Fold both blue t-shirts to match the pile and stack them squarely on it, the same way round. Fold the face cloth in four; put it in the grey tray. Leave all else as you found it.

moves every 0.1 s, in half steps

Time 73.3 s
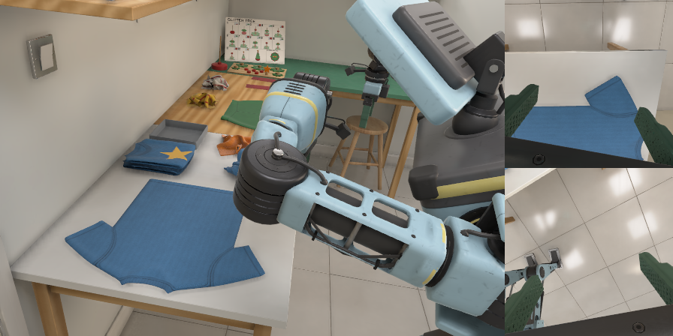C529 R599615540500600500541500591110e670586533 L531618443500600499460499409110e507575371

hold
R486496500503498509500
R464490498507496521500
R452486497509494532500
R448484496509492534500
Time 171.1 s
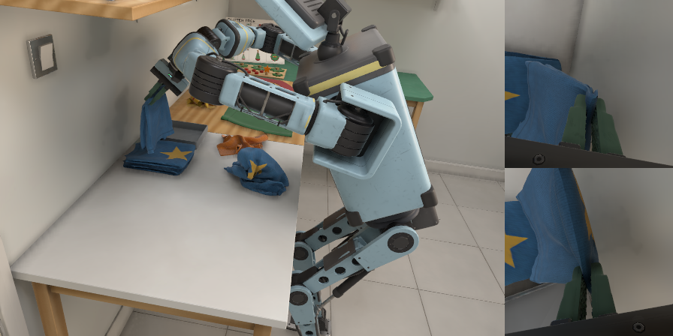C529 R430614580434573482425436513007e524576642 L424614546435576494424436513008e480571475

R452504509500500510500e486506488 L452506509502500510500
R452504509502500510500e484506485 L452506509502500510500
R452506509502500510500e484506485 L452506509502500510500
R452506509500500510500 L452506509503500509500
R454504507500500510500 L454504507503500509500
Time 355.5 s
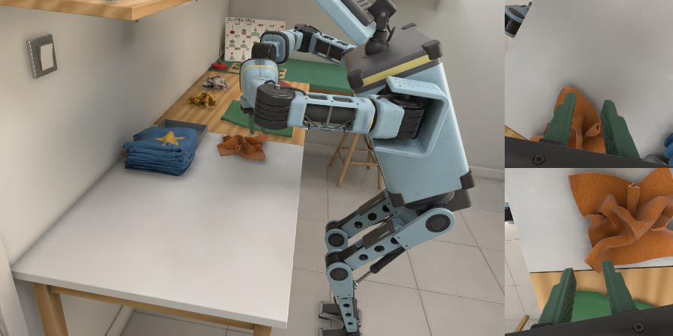C529 R521637602509600499400509504031e561577666 L515639560508600502404508475030e518586482

L500500500 B500468500
B500471500
B500476500
B500481500
B500487500
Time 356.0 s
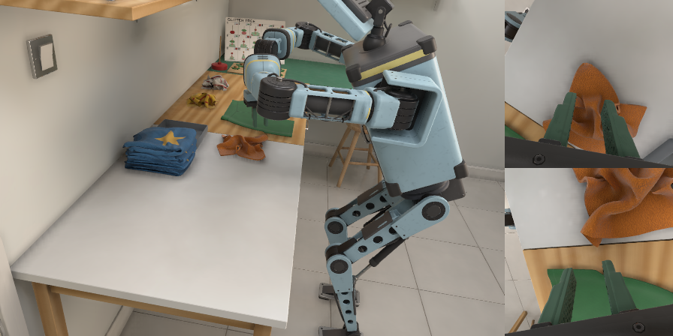C529 R524637617509600499400509504031e563577680 L518639575508600502404508475030e520586497

B500493500
hold
hold
hold
hold
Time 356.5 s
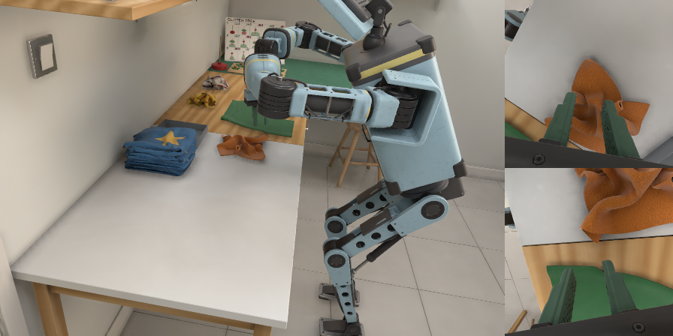C529 R524637618509600499400509504031e563577682 L518639576508600502404509475030e521586498

hold
R466514499 L471512506
R430528495 L442524511
R414536495500498500500 L427532515500498500500
R413536497 L429532515500498500500
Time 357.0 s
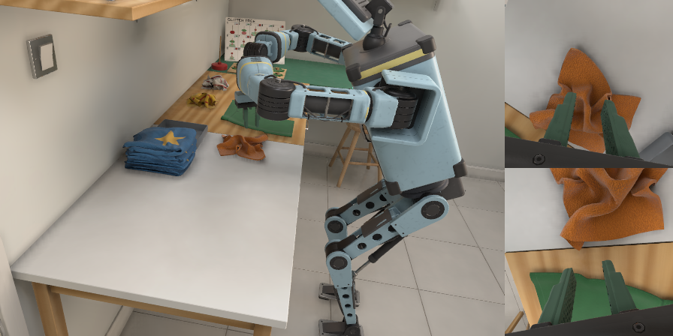C529 R512642617509600499400509503031e558581676 L508643578508600502404509474030e521589502

R415534497e465516448 L431530514
R416534495 L431530514
R414532495500498500500 L431528516500498500500
R420538496 L435532514
R446554498 L456548507e503518535
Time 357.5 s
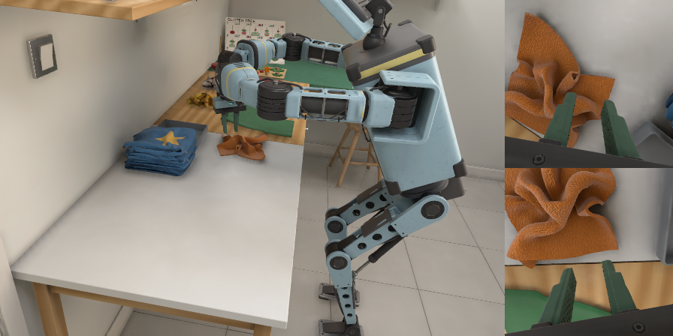C529 R490651617510600500401510502031e549587660 L490652582509600502404509473030e521594513

R474572500 L478566501
R488580500e495538481 L490574498
R490576500 L492572499
R494558499500500502500 L496556499
R498540500 L498538500
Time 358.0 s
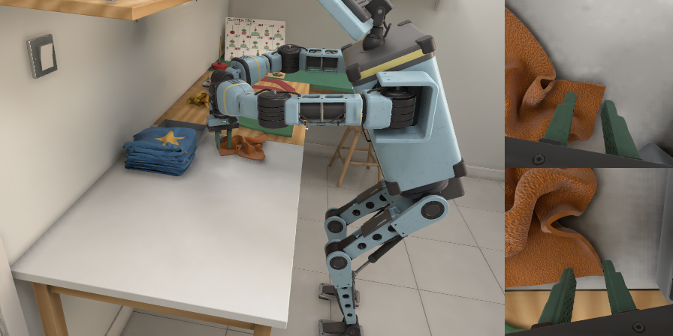C529 R486670617509600500400509502031e547597654 L486669582509600502404509473030e523602517

R500528500 L500528500
R500526500 L500526500
R500518500 L500518500
L500506500
R500502500500500500497
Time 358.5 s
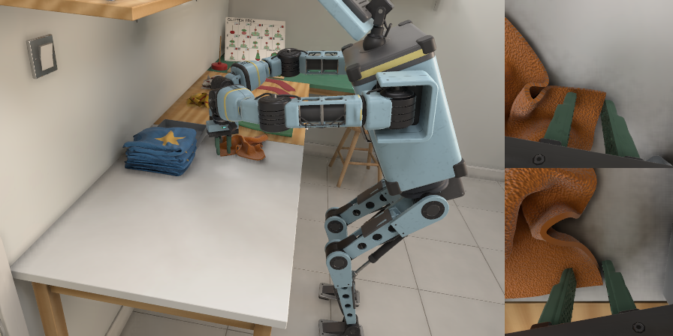C529 R486675617509600500400509502031e547600653 L486674582508600502404508473030e523605518

hold
hold
hold
R502502500500500498497 L502504500501500496496
R504502499499500496504 L504504501501500494490
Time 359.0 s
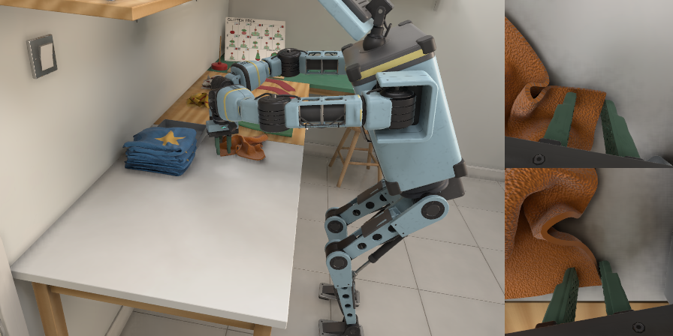C529 R486675617510600500400510502023e547600653 L486674582509600502404510473024e523605518

R504502499499500494506 L506504501503500494490
R504502499501500492504 L508502501503500494497
R506502499501500492500 L508504501501500492500
R506502501499500494505 L506504503501500492496
R506502501499500494500 L508504503501500492500
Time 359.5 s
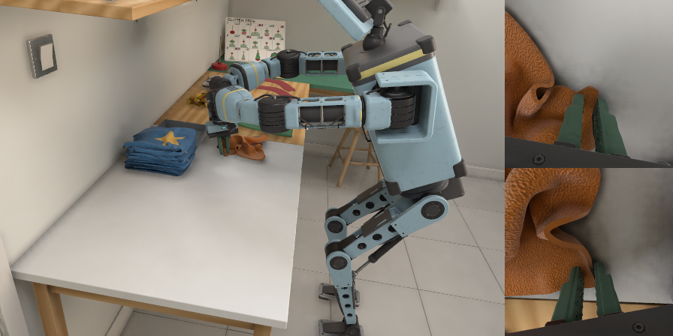C529 R488675617515599499401515502014e546601650 L487674582514599504405515473014e523606518

R506502501501500494504 L508504503501500494496
R506504499501500494500 L508504501501500494500
R506504501499500494504 L506502501503500492497
R506502501499500494500 L506504501503500492500
R504504501501500492490 L504504501501500494500
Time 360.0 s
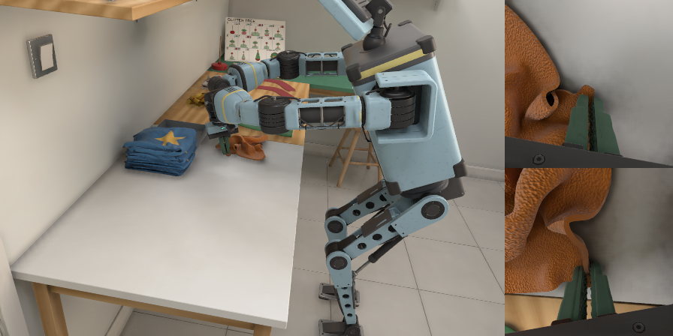C529 R489675617521598499402521502005e546602648 L489674583520598506406521473005e524607519

R502504500501500492500 L504502501501500494500
R502506500499500494500 L502504500501500494500
L502504500501500494500
R500504502500500500500 L502500500500500498500
R502488502501500506500 L502484500497500506500
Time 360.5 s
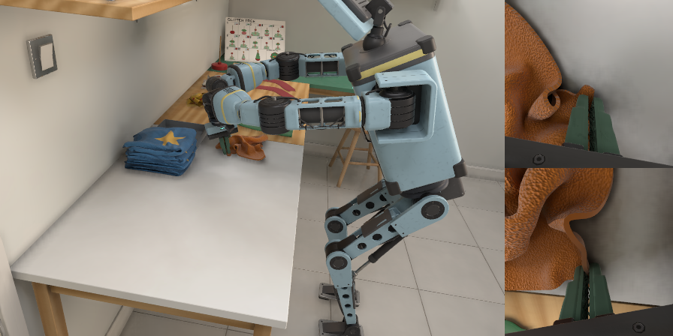C529 R489674616524597499403524502004e545602645 L489673583523597507407523473004e524607520

R504470503500500512500 L502468500496500512500e491472482
R506456503500500514500 L504456503496500514495
R506454501500500512500e508462540 L504458501496500512500
R504472499501500508500 L504474501
R500490500 L500490498500500502500
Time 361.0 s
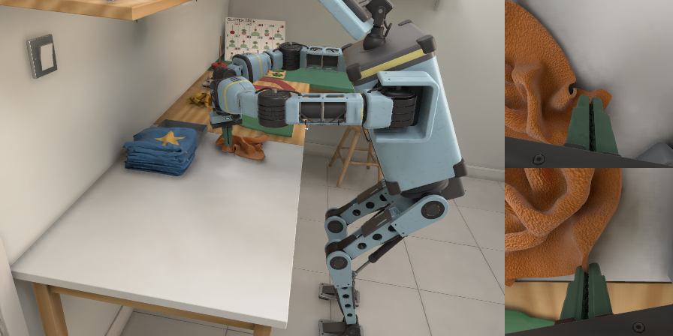C529 R490665617514599500401514502003e547595656 L490664583514599504405514473003e522601516

L500500500
hold
hold
hold
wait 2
R509474497500502502500 L504474488499506504500
